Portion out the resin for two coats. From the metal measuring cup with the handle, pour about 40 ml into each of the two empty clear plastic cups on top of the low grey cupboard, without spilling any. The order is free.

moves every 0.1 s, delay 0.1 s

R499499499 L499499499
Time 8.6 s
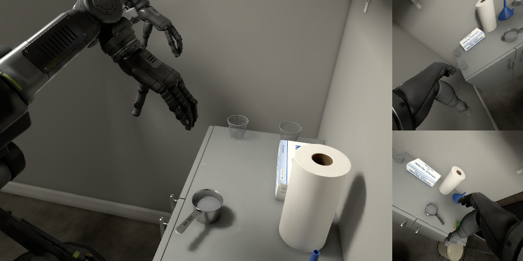C532 R483580389500600500597500475096t515488623i521606624m504606625r487607622l472604602e419556330 L471583498500600500403500525096t515512623i521394624m504394625r487393622l472396602e400580547

R499501499 L499501499
R499506499e501503500 L499505499e503510499
R500513499e502509498 L500512499e506519498
R500520498e504515497 L500519499e508528498
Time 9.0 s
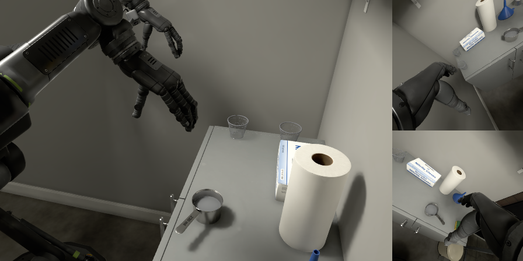C532 R483583389499600500597500475096t515488623i521606624m504606625r487607622l472604602e420558330 L471586498500600500403500525096t515512623i521394624m504394625r487393622l472396602e401583547

R501524499e506521497 L501523499e511535497
R500529499501500501500e507525496 L500528499500500501500e514542495
R500530499e508526496 L500528498e515544495
R500527499e508525496 L500527499e513541495
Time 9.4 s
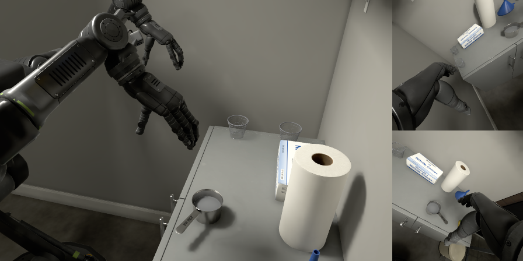C532 R484594389498600501597502475096t515488623i521606624m504606625r487607622l472604602e422567328 L471597498499600499403499525096t515512623i521394624m504394625r487393622l472396602e406599545

R499525499e509525497 L499525499501500500500e512537496
R499524499e509525497 L499524499e512536496
R498525499e510526497 L499524499e513536495
R499523499e510525498 L499522499e512533496
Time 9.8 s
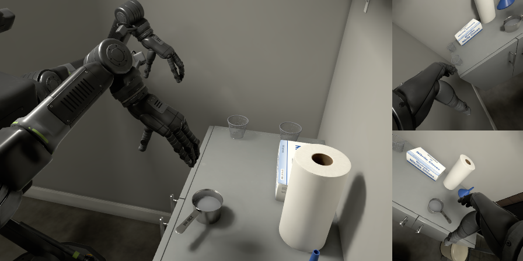C532 R484605388499600501597502475096t515488623i521606624m504606625r487607622l472604602e425577326 L472608498499600500403499525096t515512623i521394624m504394625r487393622l472396602e411614544

R499522499e510525498 L499522499e512533496
R499523499e510525498 L498523499500500501500e512533496
R499521499e510524498 L499521499e511531496
R498516500e509520499 L499516500e509524498
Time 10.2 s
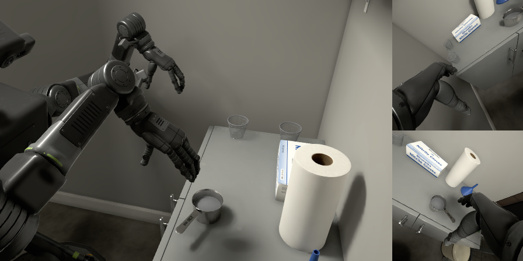C532 R484614388498600501597502475096t515488623i521606624m504606625r487607622l472604602e429587324 L472617498498600500403498525096t515512623i521394624m504394625r487393622l472396602e416627542

R498517500e510521499 L498517500e510526498
R498521500e511525499 L498521499e512531497
R499521499e511525498 L499521499e512531497
R498518499e510523499 L498518499500500499500e511528497
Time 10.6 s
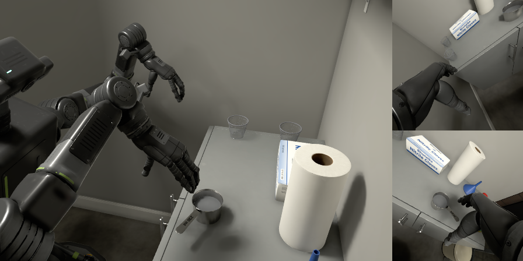C532 R484622389499600501597502475096t515488623i521606624m504606625r487607622l472604602e433596323 L472625498498600500403498525096t515512623i521394624m504394625r487393622l472396602e420638541

R496516500e510521499 L497517500e509525498
R496512500e509519500 L496513500e506520500
R496506500499500499500e508515502 L496507500500500499500e503512502
R497499500e503505502 L497500500
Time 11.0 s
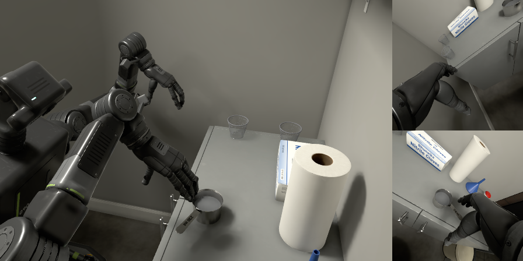C532 R484628389499600500597501475096t515488623i521606624m504606625r487607622l472604602e436604323 L471631498500600500403500525096t515512623i521394624m504394625r487393622l472396602e423646541

R497497500e501500502
L498497500
hold
hold
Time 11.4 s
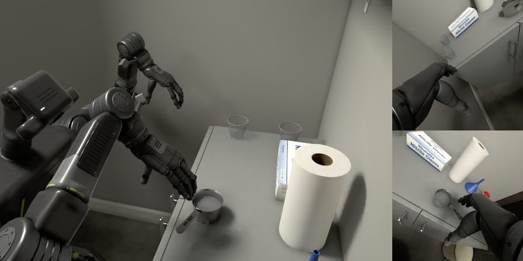C532 R483627389500600500597500475096t515488623i521606624m504606625r487607622l472604602e436603323 L470630498500600500403500525096t515512623i521394624m504394625r487393622l472396602e423646541

hold
R498499495 L501499494499501501500
R495498489e492495489 L504498487498503501500
R490496478e483489479 L509497476496505502500
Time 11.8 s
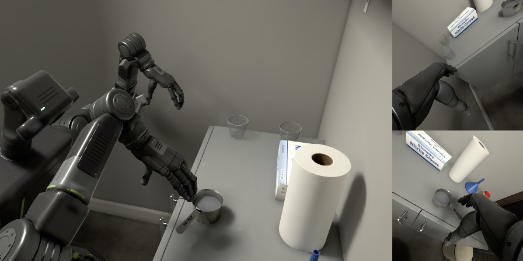C532 R482627387500600500597500475096t515488623i521606624m504606625r487607622l472604602e435603321 L471631496499600498404499527096t515512623i521394624m504394625r487393622l472396602e422644541

R486495469e475486471 L514497465495507504500
R484495462e473492467 L519497455493510505500
R483494459 L523496448492511506500
R482493458 L525494445491512506500
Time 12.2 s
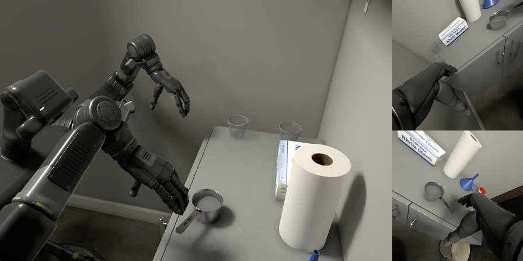C532 R477625374500600500597500474096t515488623i521606624m504606625r487607622l472604602e425599309 L478630480492599491408496539096t515512623i521394624m504394625r487393622l472396602e420628542

R482493458 L525494444490512506500
R483494460 L525495444490512505500
R485495464 L525496444490512505500
R489496474 L525495444490512506500
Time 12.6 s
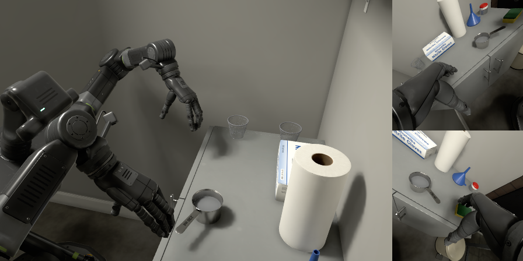C532 R471623358500600500597500475096t515488623i521606624m504606625r487607622l472604602e415603297 L488628458481596482416493554096t515512623i521394624m504394625r487393622l472396602e425604533

R492497483500500500500 L525495444489512506500
R496498492 L525495443490512506500
L524496444490512506500
L524498444491511505500e547498460
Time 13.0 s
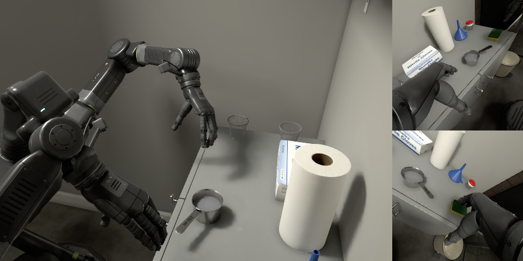C532 R469622353500600500597500475096t515488623i521606624m504606625r487607622l472604602e412604294 L498626436469591474427494568096t515512623i521394624m504394625r487393622l472396602e440594518

L524500444491511505500e550511461
L524503444491510505500e552521459
L523504445491509505500e550527456
L521506450493508504500e542529457
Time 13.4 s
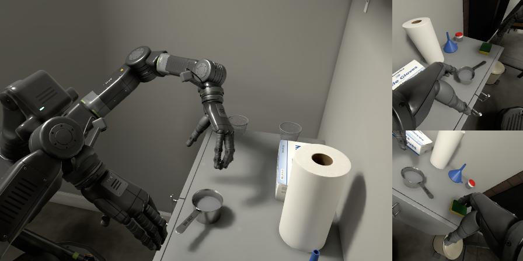C532 R469622354500600500597500475096t515488623i521606624m504606625r487607622l472604602e412604294 L507627413458586470437497578096t515512623i521394624m504394625r487393622l472396602e459600502

L518506457494507503500e534526459
L512504469496505502500e523519468
L506501481497503501500e515514479
L502500492
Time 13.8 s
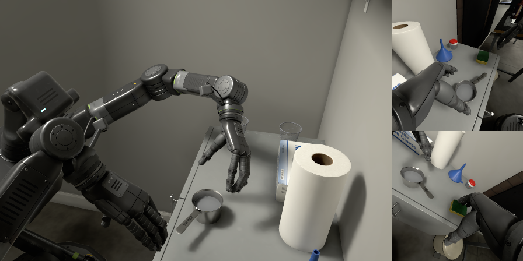C532 R469622353500600500597500475096t515488623i521606624m504606625r487607622l472604602e412604294 L513629400453582468444499583096t515512623i521394624m504394625r487393622l472396602e469607490

L500500498499500500500
hold
hold
hold
hold
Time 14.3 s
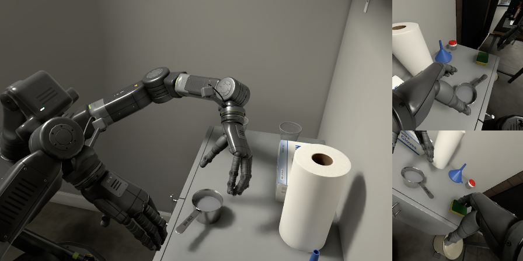C532 R469622354500600500597500475096t515488623i521606624m504606625r487607622l472604602e412604294 L513629399453582468444500583096t515512623i521394624m504394625r487393622l472396602e469608489

R498498500 L499498501
hold
hold
L498498500
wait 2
L497503499
L495509497500499500500
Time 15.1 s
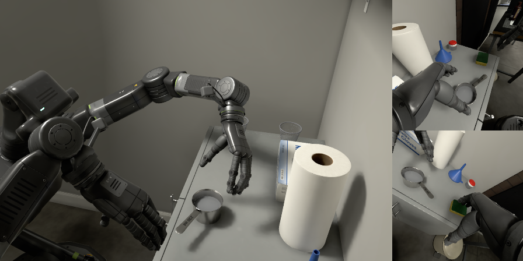C532 R469622353500600500597500475096t515488623i521606624m504606625r487607622l472604602e412604294 L513629399453582468444500583096t515512623i521394624m504394625r487393622l472396602e469608489

L491518494
L488525492500498500500
L487527492500498500500
L489525493
